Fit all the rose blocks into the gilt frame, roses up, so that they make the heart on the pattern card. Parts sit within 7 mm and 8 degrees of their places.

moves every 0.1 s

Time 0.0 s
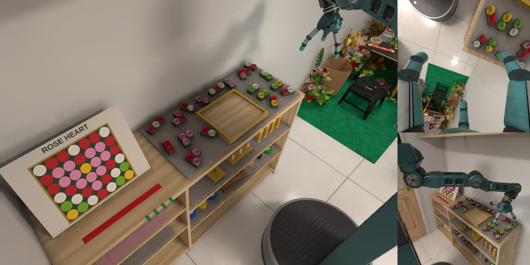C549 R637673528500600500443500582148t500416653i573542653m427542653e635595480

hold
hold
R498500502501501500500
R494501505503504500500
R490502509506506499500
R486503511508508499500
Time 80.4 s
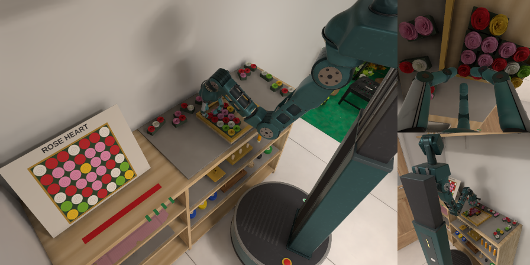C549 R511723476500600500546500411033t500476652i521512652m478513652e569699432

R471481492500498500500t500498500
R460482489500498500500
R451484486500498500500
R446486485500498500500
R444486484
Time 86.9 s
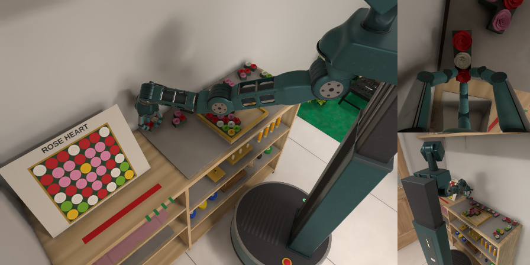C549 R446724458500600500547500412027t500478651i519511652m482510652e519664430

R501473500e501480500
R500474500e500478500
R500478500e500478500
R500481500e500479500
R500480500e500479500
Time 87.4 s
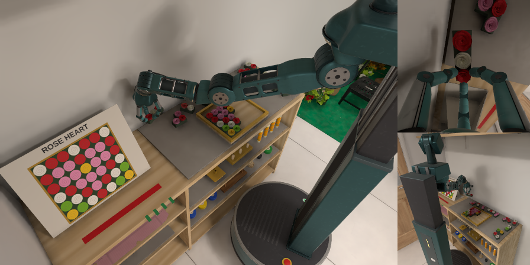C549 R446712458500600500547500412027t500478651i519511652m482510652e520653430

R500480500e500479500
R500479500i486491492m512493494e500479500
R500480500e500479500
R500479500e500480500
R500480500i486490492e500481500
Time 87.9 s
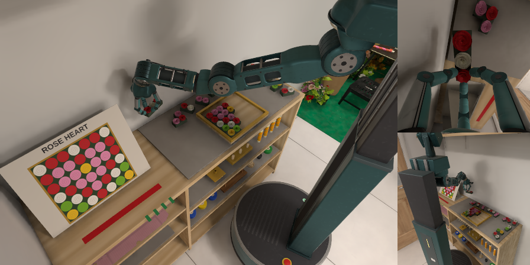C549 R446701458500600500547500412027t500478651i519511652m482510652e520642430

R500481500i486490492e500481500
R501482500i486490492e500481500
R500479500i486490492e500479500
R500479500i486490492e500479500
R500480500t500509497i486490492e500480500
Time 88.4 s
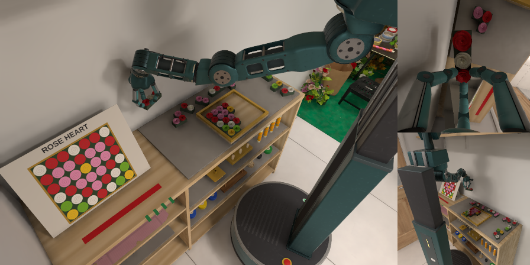C549 R446691458500600500547500412027t500478651i519511652m482510652e520632430

R501481500i486490492e500481500
R500480500i486490492e500479500
R500481500i486490492e500479500
R500484500i486490492e500479500
R500490500i486490492e500484500
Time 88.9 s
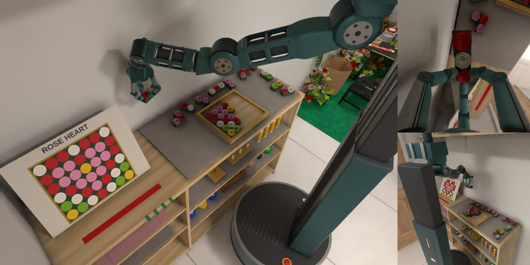C549 R446681458500600500547500412027t500478652i519511652m482510652e520621430

Ri486490492e500492500
Rt500510496i486490492
Ri486490492
R500499500i486490492
Ri486490492
R501500499i486489492
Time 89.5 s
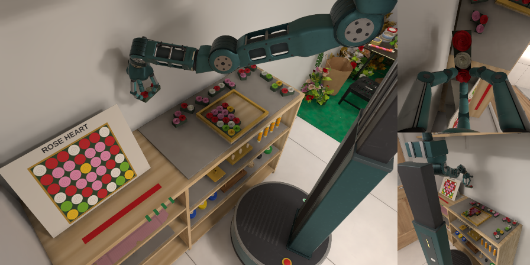C549 R446681458500600500547500412027t500478652i519511652m482510652e519619430

R504502496500502500500i486489492
R510506491500505500500i486489492
R518513484500510500500i486489492
R526520477500514500500i486489492
R532527470500517500500i485489491m513493494
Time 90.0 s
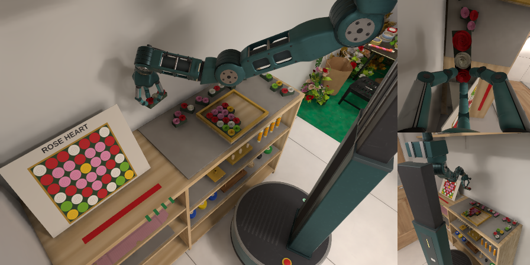C549 R453686451500600500535500406027t500478652i519511652m482510652e525631426

R536531466500519499500t500512495i483487490m515492493
R537534465500520499500t500514494i481486488m517491491
R536536467500519499500i481486488m517490491
R535538468500518499500i481486488
R533537470499517500500i481486488
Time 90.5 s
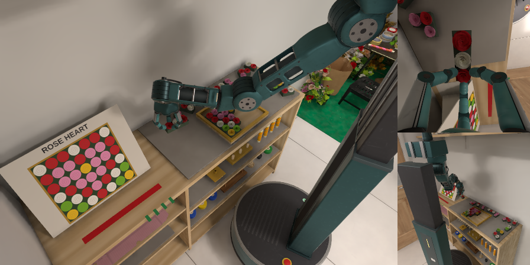C549 R472704434500600500502500400026t500478652i519511652m482510652e538647416

R529534474499514500500i481486487
R524529478500511499500t500512495i484487490m514492493
R516519485500508499500t500510496i486489492m511494495
R509512491500505499500i487489492
R503505496i486488491m512493494
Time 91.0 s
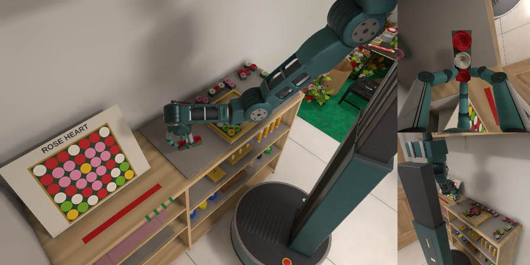C549 R483717424500600501483501401026t500478652i519511652m482510652e545653412

Ri486488491
Ri486488491
Ri486488491
Ri486488491
Ri486488491
Ri485488491
Ri485488491
R500500500i485487491
R500504500500502500500i485487491
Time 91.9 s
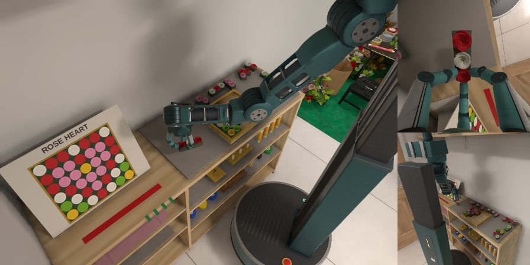C549 R483718424500600500483500402026t500478652i519511652m482510652e545653412

R500509499500503500500i485487491
R500514499i485487491m512493495
R500517499t501511496i485487491
R500518500i485487491
R500518500i485487490
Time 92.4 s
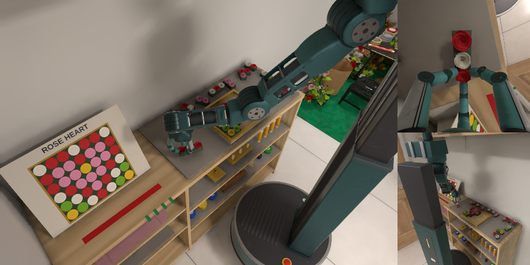C549 R483726423501600500480500402027t500478652i519511652m482510652e543651411

R500516500t501512495i484486490m513492494
R500513500i483486489m514492493
R500509500t501514494i482485488m517490491
R500505500i482485487
R500502500i482484487m516490491
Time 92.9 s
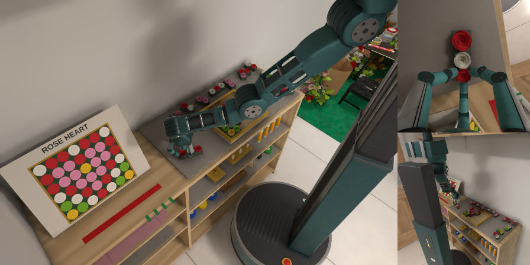C549 R483731423500600500480500402026t500478652i519511652m482510652e540649411

Ri482484487
Ri482484487
Rt501514493i482484487
Rt500510496i487489492m511493495
R500499500t500503499i496497498m503498499
Rt500499500i501500500m499500500
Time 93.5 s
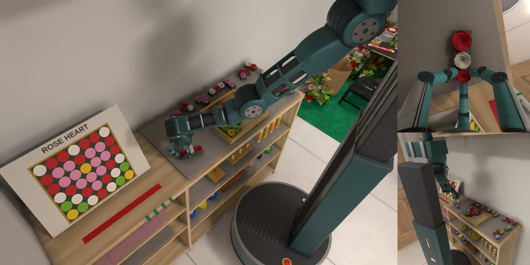C549 R483731423500600500480500402027t500477652i519511652m482511652e540649411

R500499500t500498500i501501500m499501500
Rt500498500i502501500m499501500
Rt500498500i502501500m499501500
R500497500
R500490500t500501500
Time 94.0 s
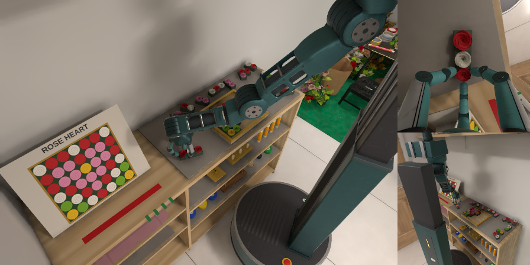C549 R483730423500600500480500402033t500474652i521512652m480512653e541649411

R500482501500501501500t500501500i501501500m498501500
R499478501500505501500t500500501m498501500
R496479502499510502500t500499500m498501500
R491484504499518504500t500499500
R488491506499526505500
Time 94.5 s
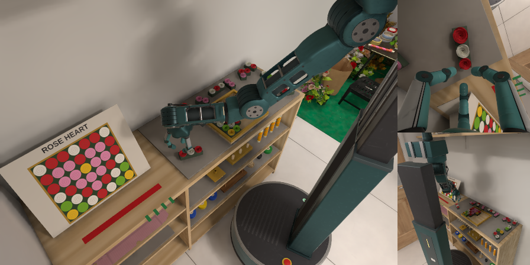C549 R480721425495600500462498408035t500474652i522513652m478513653e542650412

R486496507499533506500
R487498507498537506500
R490499506497539507500
R493499504496539507500
R497499503494539507500
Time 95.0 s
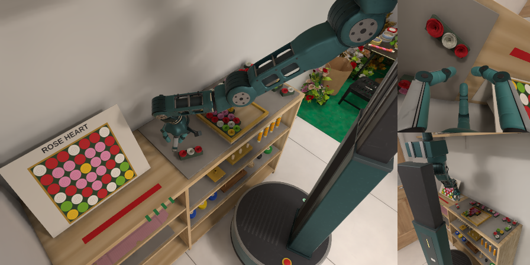C549 R475720427485599502416488446035t500474652i522513652m478513653e532641416

R499498502493539506500
R500499502493539505500
R499499503492539503500
R500500502492539501500
R500500502492539500500
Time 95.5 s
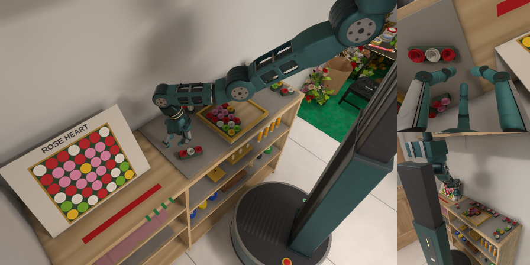C549 R474720428479598503405479523035t500474652i522513652m478513653e532641423

R501501502492538498500
R502501502492538497500
R506501502492539495500
R515502502493539494500
R527502502495538493500
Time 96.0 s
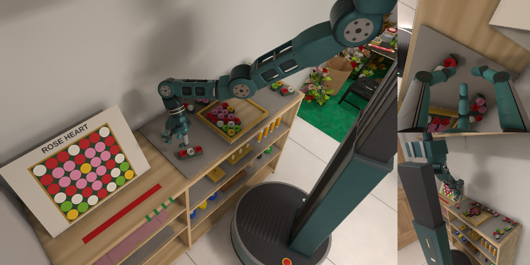C549 R479720429489599502442492581035t500474652i522513652m478513653e536644429

R539502501496537493500
R543502501497533494500
R541502501498529495500
R531502501498521496500
R519501500499512497500
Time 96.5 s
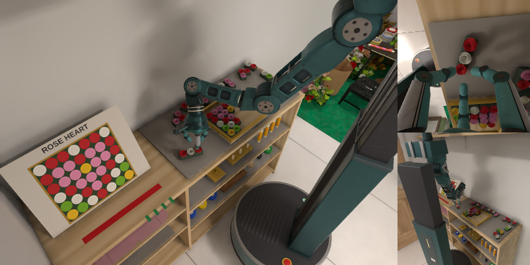C549 R498721430499600500488500599035t500474652i522513652m478513653e558660428

R508500501500505498500
R503501500500502499500
hold
R500500500
hold
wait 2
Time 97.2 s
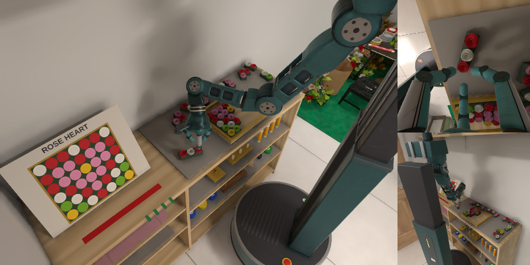C549 R499721430500600500491500600035t500474652i522513652m478513653e560661427

R500509500
R500518500500501500500
R500522500
R500520500
R500515500
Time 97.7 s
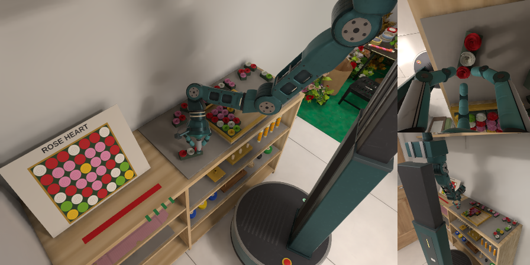C549 R499729430500600500492500600035t500474652i522513652m478513653e560661428

R500509500
hold
hold
hold
Rt500505500i496498500m505497500
hold
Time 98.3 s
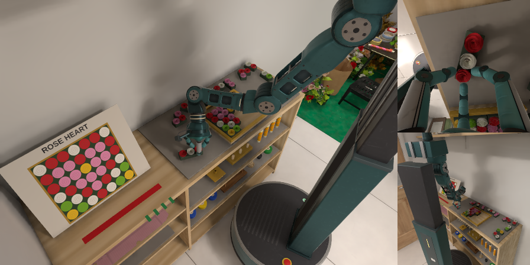C549 R499731430500600500492500600034t500475652i522513652m478513653e559661428

Ri496498500
Rt500499500i496498500m501500500
Rt500504498i496498498m505497497
R500501500t500510496i489493495m513492494
Rt500516493i483490490m519489489
Rt500512495i487492493m515491492
hold
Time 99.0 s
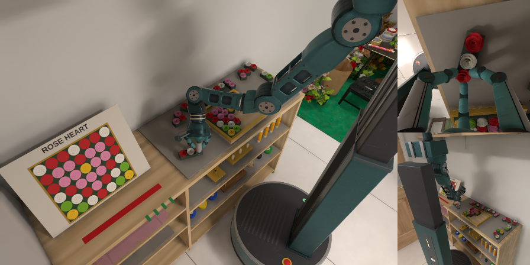C549 R499732430500600500492500600026t500478652i518510652m482510652e560661428

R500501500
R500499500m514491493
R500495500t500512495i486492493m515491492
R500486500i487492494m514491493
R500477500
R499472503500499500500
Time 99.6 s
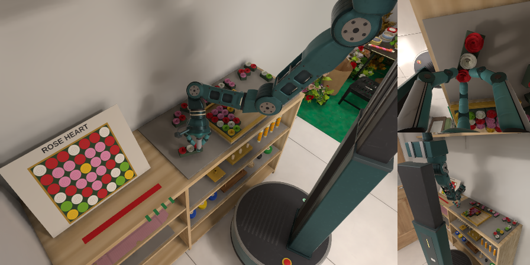C549 R499725430500600500492500600026t500478652i518510652m482510652e560661427

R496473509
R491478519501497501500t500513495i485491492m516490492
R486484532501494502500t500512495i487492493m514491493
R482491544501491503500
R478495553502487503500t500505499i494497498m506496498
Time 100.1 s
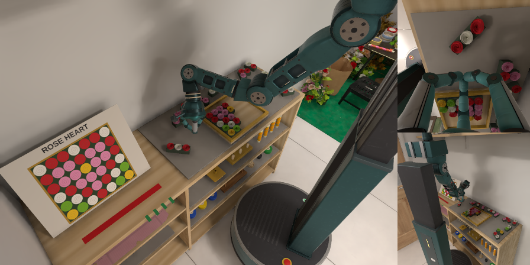C549 R492716445496600501482498598001t500490647i507504646m494504647e554656434

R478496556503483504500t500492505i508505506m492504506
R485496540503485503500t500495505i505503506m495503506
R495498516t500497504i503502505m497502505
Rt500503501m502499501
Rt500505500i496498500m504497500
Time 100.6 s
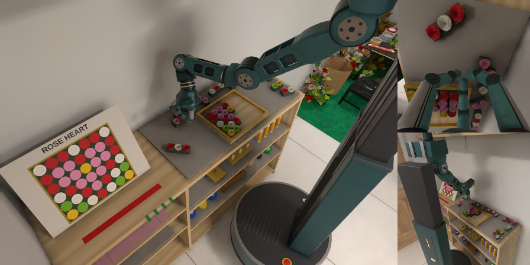C549 R487715458493600503466495594008t500487653i512507653m490506653e544646443

R500499500500500500500t500505500i495497500m505497500
Rt500505500i495497500m504497500
Rt500505500i495497500m504498500
R498500497500502500500t500494499i505503499m493504499
R494498492499505499500t500488500i510506499m489507499
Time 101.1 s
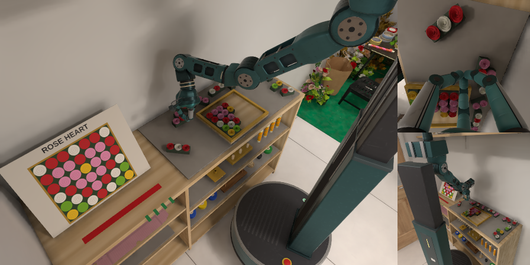C549 R487715458493600503467495594001t500491653i508505653m493504653e543646443

R487497485498510497500t500483499i515509499m485509499
R478498478498516496500i512507500
R478501477498516496500t500493500
R483503483498512497500
R491503492499507498500
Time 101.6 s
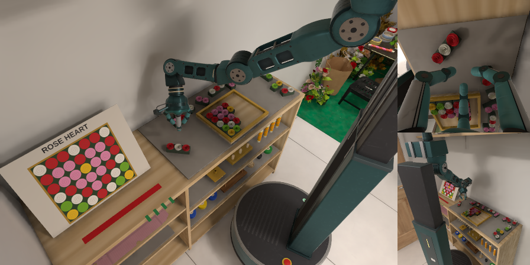C549 R478715448500600500490500599035t500474652i522513652m478513652e536639441

R497501497
hold
hold
hold
hold
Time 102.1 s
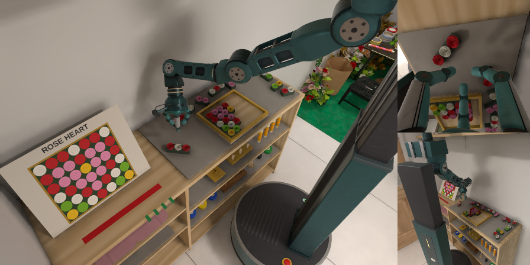C549 R478715448500600500491500600036t500473653i523513652m478513652e534638441

R499500499500505500500
R498500497500511500500
R496500493500520500500
R495501490500528501500
R494502487500536501500
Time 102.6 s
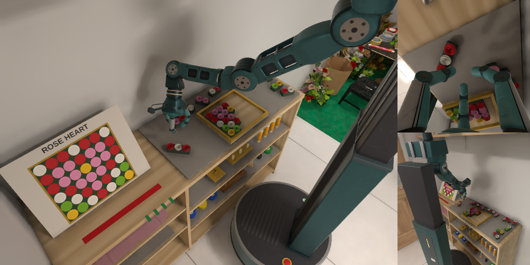C549 R476715445500600500524500597036t500473653i523513652m478513652e539644439

R493503486500540500500
R492504485500542500500
R492506486500542501500
R492508486500542501500
R492508486500541501500
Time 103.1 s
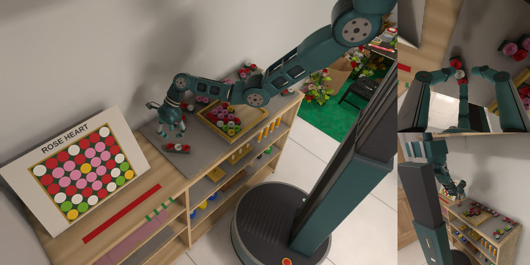C549 R472718438500600500584500554036t500473653i523513652m478513652e549655430

R493508487500537500500
R494508489500531500500
R496506493501522501500
R498504495501513501500
R499501498500506500500
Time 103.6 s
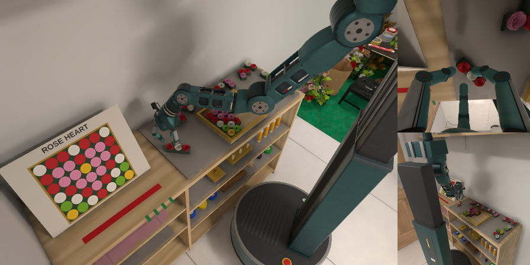C549 R469721433500600500599500514036t500473653i523513652m478513652e552657424

hold
hold
hold
hold
R501510500
R501519500
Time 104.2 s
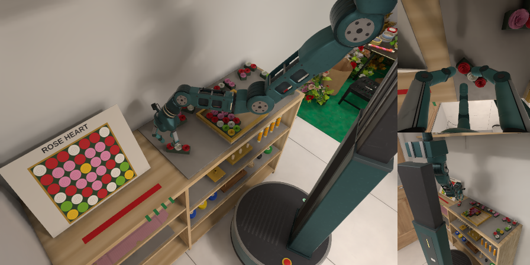C549 R470724433500600500599500514036t500473653i523513652m478513652e551657424

R501522500
R500520501
R500515501
R500509500
hold
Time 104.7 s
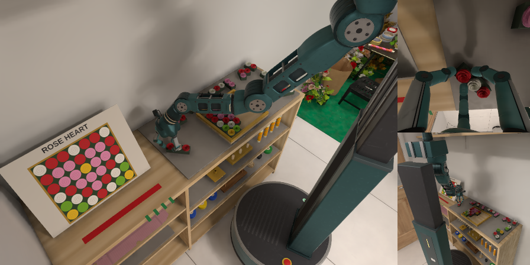C549 R469732433500600500599500514036t500473653i523513652m478513652e549655425

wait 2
Rt500505500i496498500m504498500
hold
Rt500505500i496498500
Rt500505500i496497500m504498500
Rt500504498i495497498m504498498
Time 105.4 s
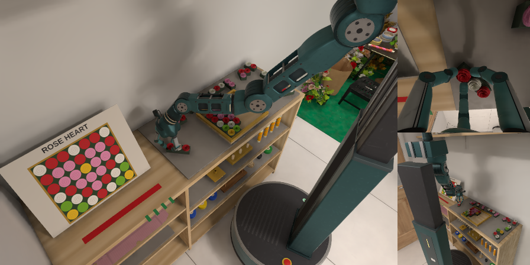C549 R469731433500600500599500514028t500478653i520511653m480511653e549656424

Rt500510495i488493494m512493494
Rt500515492i481489489m519489489
Rt500516492i480488488m520489489
R500501500
Rt500515493
R500499500i481489489
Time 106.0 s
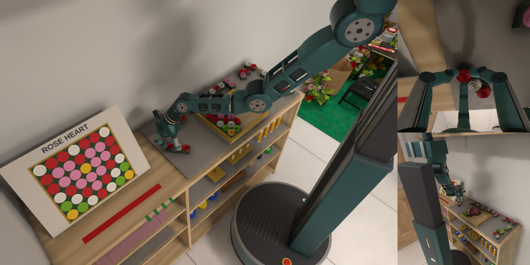C549 R470732433500600500599500514025t500480652i518511652m482511652e549655425

R500495500
R500487500
R500477500
R502472503500499500500
R506472508500497500500
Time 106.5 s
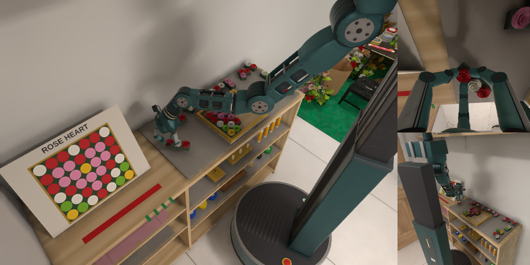C549 R470724434500600500599500514025t500480652i518511652m482511652e552657424

R514476516500493500500
R522482527500488500500
R530489537500483499500
R536493544500480499500
R539496548500479499500
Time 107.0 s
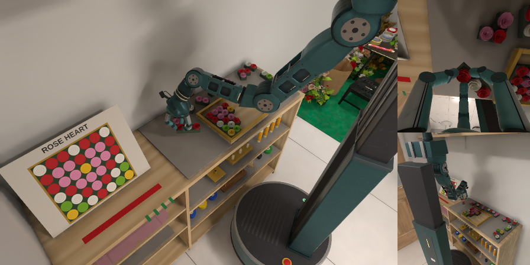C549 R482715449500600501593500537025t500480652i518511652m482511652e560661431

R540498549500480500500
R540500549500480500500
R540501548500480499500
R539503549500481499500
R539505549500482499500
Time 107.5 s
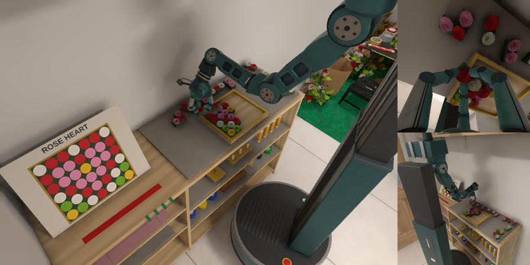C549 R503715474499600500574500568025t500480652i518511652m482511652e566660443

R538506546500483499500
R533506540500484499500
R525505530500488499500
R516503520500492499500
R509501510
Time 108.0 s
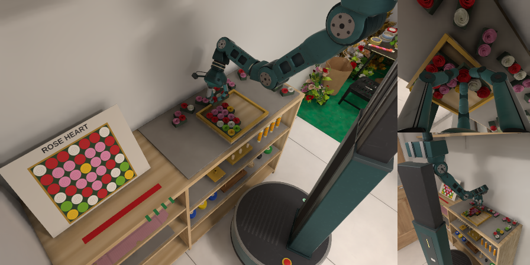C549 R518718493499600499555501584025t500480652i518511652m482511652e568655455

hold
R501500500
hold
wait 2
R500503502500498500500
R500506503
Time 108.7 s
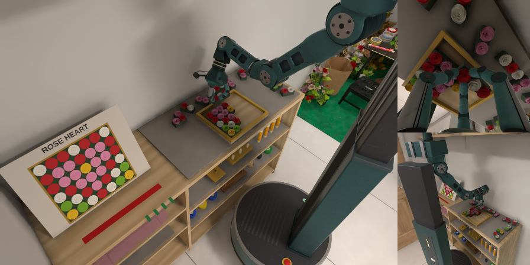C549 R519718494500600500553500584025t500480652i518511652m482511652e567655456

R500509503
R500511502501499500500
R501511499
R502510497500500500500i480490489
R501510497
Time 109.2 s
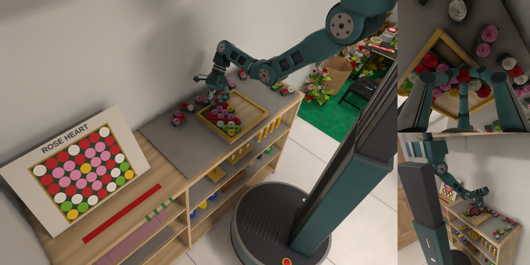C549 R520724494500600500552500585025t500480652i518511652m482511652e567654457

R500510499
R499510500i480490489
R499509500i480490489
R499506500t500514494i480490489
R499503499i480490489m519490490
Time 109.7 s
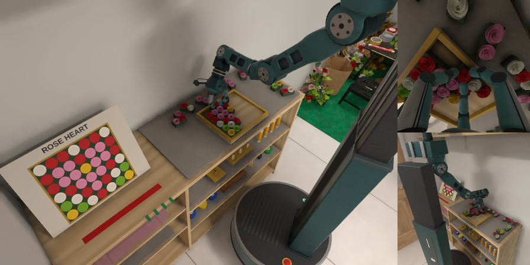C549 R519728494500600500552500585025t500480652i518511652m482511652e566653458

Ri480490489m519490490
Ri480490489m519490490
Ri480490489m519490490
Ri480490489m519490490
Rt500511495i484492492m515492492
Rt500504499i494497498m505497498
R500499500t500499500i501500500m499500500
Rt500499500m499501500
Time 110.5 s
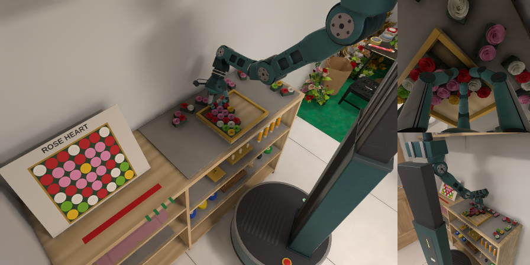C549 R519729494500600500552500585027t500479652i519511652m481511652e566653458

Rt500498500i501501500m499501500
Rt500498500i502501500m498501500
R500499500
R500493500i501501499
R501487501t500499500
